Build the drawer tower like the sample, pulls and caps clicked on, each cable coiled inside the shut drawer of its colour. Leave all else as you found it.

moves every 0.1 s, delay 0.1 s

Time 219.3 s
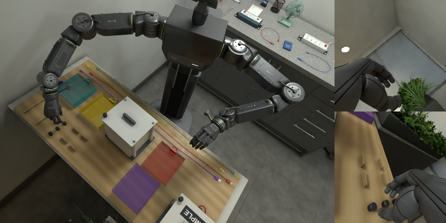C559 R398732369500600500511500401028t513519605i520559606m506559605r492533555l482533550e426661452 L550682324436550442538586534026t513480604i517441605m503442605r490441602l477439592e657662378

R501518500
R501523500
R501525500
R501523501
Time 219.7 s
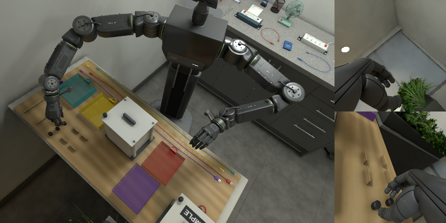C559 R398738369500600500511500401028t513519605i520559606m506559605r492533555l482533550e426664450 L550682324436550442538586534026t513480604i517441605m503442605r490441602l477439592e657662378

R501517501
R501511501
hold
hold
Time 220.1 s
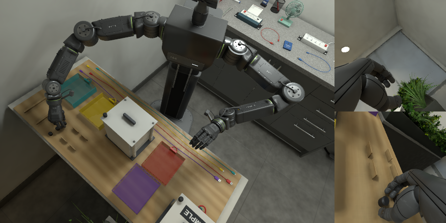C559 R398745369500600500511500401028t513519605i520559606m506559605r492533555l482533550e427668448 L550682324436550443538586534026t513480604i517441605m503442605r490441602l477439592e657662378

R501499501
hold
R501499501
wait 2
Rt500506500i500493500m500495500
hold
Rt500506500i500493500m500495500
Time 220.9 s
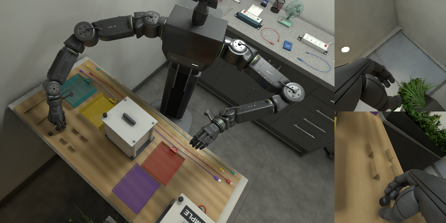C559 R398746369500600500511500401026t513520605i520558606m506558605r492533555l482533550e428668448 L550682324436550442538586534026t513480604i517441605m503442605r490441602l477439592e657662378

Rt500505500i499493500m500495500
Rt500505500i499493500m500495500
Rt500500499i500498499m500495500
Rm500495500
